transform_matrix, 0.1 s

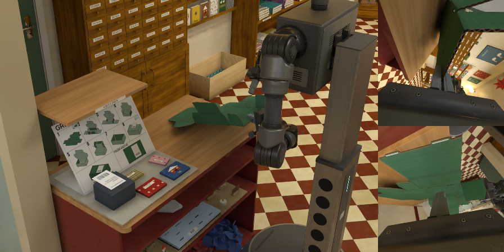R 415 -180 160, -5 74 -67, -98 9 17, 0. L 310 1 129, 88 -44 -20, 22 0 98, 3. Base. Camera -654 1751 1213, 52 -69 -50, -80 -60 0
right matrix: -0.184 -0.982 -0.049 0.415 -0.669 0.088 0.738 -0.180 -0.720 0.169 -0.673 0.160; gripper: 0.000
left matrix: 0.432 0.216 0.876 0.310 0.897 -0.005 -0.441 0.001 -0.091 0.976 -0.195 0.129; gripper: 0.003
base: 0.000 0.000 0.000

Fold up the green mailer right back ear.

right matrix: -0.188 -0.979 -0.077 0.468 -0.671 0.071 0.738 -0.194 -0.717 0.190 -0.671 0.136
left matrix: 0.432 0.213 0.876 0.309 0.897 -0.004 -0.441 0.001 -0.090 0.977 -0.193 0.129; gripper: 0.000
